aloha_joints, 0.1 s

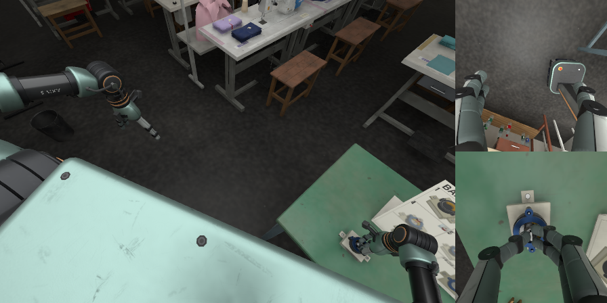R joints -7 29 81 29 -73 24, 369 -438 869, 3 -2 -100, 88 -48 4, 0, tips 0 -9 146, 12 8 146, -12 8 147. L joints -24 88 107 -99 67 -71, 378 493 1110, 0 0 -100, 0 -100 0, 126, tips 0 75 145, 12 -74 147, -12 -74 147. Torso joints 944. Base. Camera 114 26 1689, 46 19 -87, 39 -92 0
[-0.425, 1.536, 1.872, -1.734, 1.177, -1.245, 1.00, 0.000, 0.075, 0.145, 0.012, -0.074, 0.147, -0.012, -0.074, 0.147, -0.128, 0.511, 1.409, 0.509, -1.266, 0.422, 0.00, 0.000, -0.009, 0.146, 0.012, 0.008, 0.146, -0.012, 0.008, 0.147, 0.944, 0.000, 0.000, 0.000]

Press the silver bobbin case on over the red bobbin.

[-0.424, 1.534, 1.872, -1.736, 1.179, -1.245, 1.00, 0.000, 0.075, 0.145, 0.012, -0.074, 0.147, -0.012, -0.074, 0.147, -0.129, 0.513, 1.412, 0.511, -1.268, 0.423, 0.03, 0.000, -0.012, 0.146, 0.012, 0.010, 0.146, -0.012, 0.010, 0.147, 0.944, 0.000, 0.000, 0.000]
